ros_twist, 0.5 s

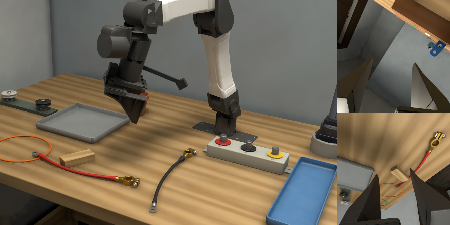R 392 -408 939, 8 -27 -96, 75 65 -12, 59. L 278 322 906, 96 -23 -16, 17 92 -36, 75. Camera 1224 191 1342, -80 -48 -36, -53 85 5

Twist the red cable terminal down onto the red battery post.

right_twist: {linear: {x: 0.193, y: 0.092, z: -0.073}, angular: {x: -0.10, y: -0.45, z: -0.61}}
right_gripper: {position: 0.037}
left_twist: {linear: {x: 0.000, y: 0.000, z: 0.000}, angular: {x: 0.00, y: 0.00, z: 0.00}}
left_gripper: {position: 0.075}
